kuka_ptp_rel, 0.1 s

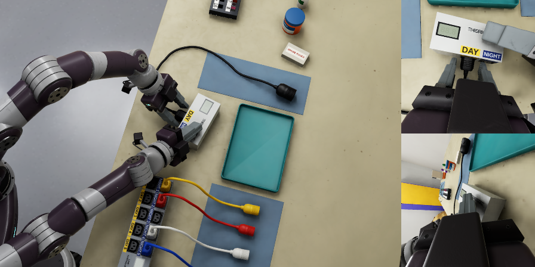R joints -50 75 14 14 47 7 9, 555 432 62, 54 78 -32, 29 -53 -80, 0. L joints 46 31 22 80 53 42 -102, 500 477 29, 58 -17 -80, -28 -96 0, 50. Torso joints 535. Camera 582 -264 1712, -1 38 -92, 98 16 6

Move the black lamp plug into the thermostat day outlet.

R: PTP_REL {A1 0.04, A2 -0.16, A3 -0.79, A4 0.84, A5 -0.29, A6 0.09, A7 0.29}
L: PTP_REL {A1 -0.01, A2 -0.16, A3 -0.01, A4 0.11, A5 -0.05, A6 0.01, A7 0.07}
